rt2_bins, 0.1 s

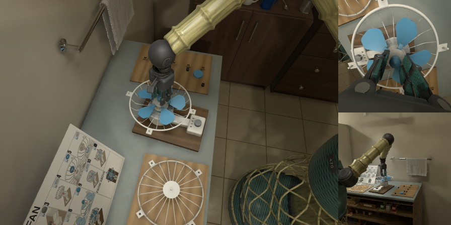R 804 -194 190, 0 1 -100, 80 -59 0, 36. Base. Camera 721 311 939, 5 -50 -86, -99 -16 4

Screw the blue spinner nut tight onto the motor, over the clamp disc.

0 128 128 128 128 127 170 172 128 128 128
